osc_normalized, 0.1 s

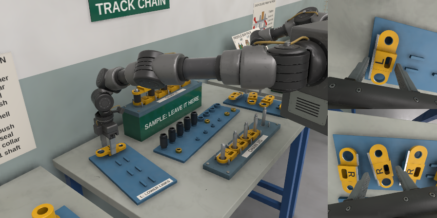R 647 -268 67, 0 0 -100, -79 -62 0, 62. L 597 578 44, 1 1 -100, -99 -15 -1, 62. Base. Camera -391 876 667, 79 -45 -42, -51 -86 -4

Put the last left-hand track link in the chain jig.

[0.000, 0.000, 0.000, 0.000, 0.000, 0.000, -0.13, 0.001, 0.003, -0.007, 0.000, 0.000, 0.000, 0.61, 0.000, 0.000, 0.000]
